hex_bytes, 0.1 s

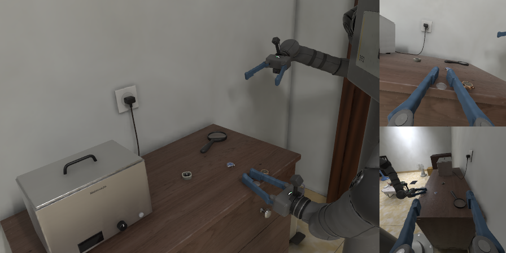R 272 324 1159, -66 28 -69, -73 -6 68, 124. L 151 537 775, -66 -13 74, 75 0 66, 20. Camera 553, -3 41 91, 100 8 0

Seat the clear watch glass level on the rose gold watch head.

8008008008008008000008018008007FE7F37FEE17
